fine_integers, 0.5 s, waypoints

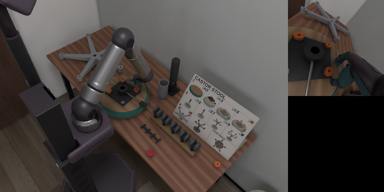R 501 142 102, 0 0 -100, 37 93 0, 46, tips 12 16 125, 24 76 125, 6 77 125, -10 40 66, -22 40 59. Base. Camera -192 -673 1307, 43 47 -77, 74 -67 1
50104,14231,10229,5841,30821,-34,4583,1164,1559,12460,2400,7618,12539,642,7666,12548,-977,3991,6599,-2173,3961,5927,0,0,0

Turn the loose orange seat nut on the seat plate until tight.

48461,14052,8590,5847,30837,-54,4470,1490,1666,12440,2403,7612,12541,640,7648,12543,-975,3977,6601,-2160,3961,5932,6,9,0
